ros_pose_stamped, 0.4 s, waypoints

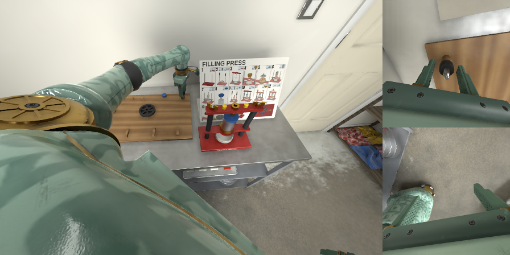R 351 -449 722, 0 0 -100, 0 -100 0, 110. L 562 479 860, -1 0 -100, -93 -37 1, 46. Base. Head 40 55. Camera 124 47 1359, 44 37 -82, 64 -77 0
right_pose: {position: {x: 0.3513, y: -0.4487, z: 0.7219}, orientation: {x: -1.000, y: 0.000, z: 0.002, w: 0.001}}
right_gripper: {position: 0.1100}
left_pose: {position: {x: 0.5625, y: 0.4788, z: 0.8603}, orientation: {x: 0.829, y: -0.560, z: -0.004, w: 0.002}}
left_gripper: {position: 0.0458}
base: {forward: 0.0000, left: 0.0000, turn_left: 0.000}
head: {pan: 0.695, tilt: 0.954}

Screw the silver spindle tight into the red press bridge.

right_pose: {position: {x: 0.3512, y: -0.4490, z: 0.7217}, orientation: {x: -1.000, y: 0.000, z: 0.000, w: 0.000}}
left_pose: {position: {x: 0.5620, y: 0.4787, z: 0.8612}, orientation: {x: 0.832, y: -0.555, z: 0.001, w: 0.003}}
left_gripper: {position: 0.0148}
base: {forward: 0.0004, left: 0.0001, turn_left: 0.000}
